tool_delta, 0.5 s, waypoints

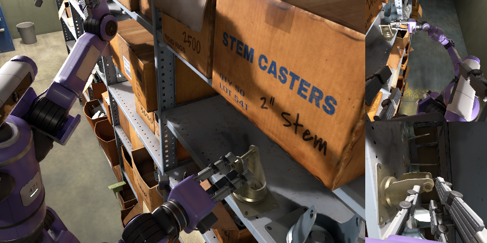R 114 538 514, 75 0 66, 20 -95 -23, 28. L -293 263 824, 31 61 -73, -73 -34 -59, 128. Camera 643, 0 60 80, 100 0 0

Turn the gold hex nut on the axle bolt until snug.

R507512500497505369500 L500500500
